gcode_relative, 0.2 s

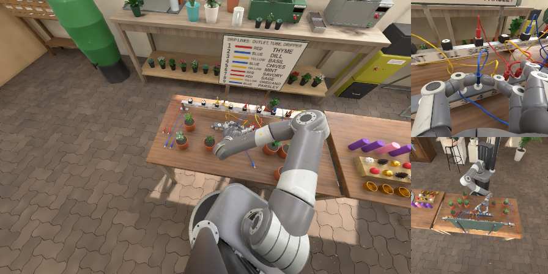R 554 320 79, 94 11 -32, 11 -99 -2, 5, tips 0 -17 160, 30 95 176, 0 11 161, -30 94 176. Base. Head 35 61. Camera -6 194 858, 40 28 -87, 57 -82 0

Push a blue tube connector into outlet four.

G91 G1 X0.0 Y-0.4 Z-4.7 A2.4 B-0.6 C-0.1 S0.0
M100 (thumb) 0.0 0.6 1.4
M100 (middle) 0.0 -3.0 -3.4
